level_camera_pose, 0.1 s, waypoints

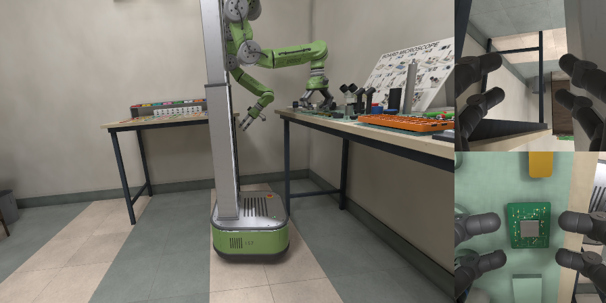R 415 100 1014, 0 100 0, -100 0 -7, 44, tips 18 -31 131, 18 30 130, -18 30 130, -18 -30 130. L 90 210 1411, -66 74 14, -20 0 -98, 49, tips 18 33 147, 18 -33 146, -18 -33 146, -18 33 146. Base. Camera 943, -2 26 97, 100 8 0
R604525504500600500400500493044t500500500i500500500m500500500r500500500 L522553603434574514480500402049t500500500i500500500m500500500r500500500 B500500500

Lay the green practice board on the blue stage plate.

R604527504500600500400500493045i500501500m500501500r500499500 L523553603435574514480500402050i500499500m500499500
